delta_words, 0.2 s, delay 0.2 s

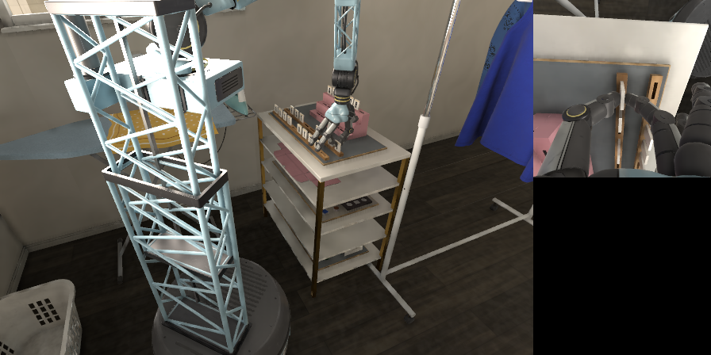R 280 639 1181, 0 100 0, -93 0 -36, 1, tips 0 -13 176, 30 116 164, 0 11 178, -30 113 167. Base. Camera 709, -2 57 82, 100 4 0

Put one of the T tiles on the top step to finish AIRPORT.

R right 10 up 42 away 12 tipaway 1 tipright 1 close 1t500507497i500487508m500488494r500492505 B500500500
